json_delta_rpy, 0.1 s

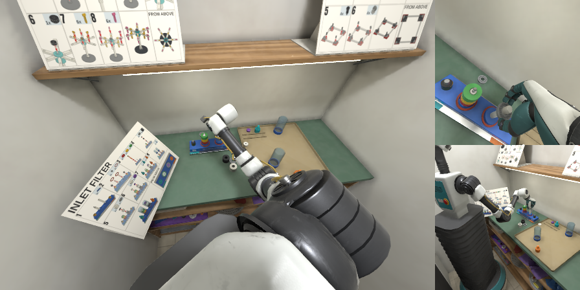R 515 -425 133, -1 0 -100, 89 -46 -1, 34, tips 15 21 124, 24 69 125, 6 70 125, -10 41 61, -22 41 55. Base. Head -38 50. Camera 53 -52 720, 50 -39 -77, -62 -79 0

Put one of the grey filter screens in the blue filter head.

{"arm": {"position": {"x": 0.5, "y": -0.5, "z": -11.4}, "grip": 0.20}}
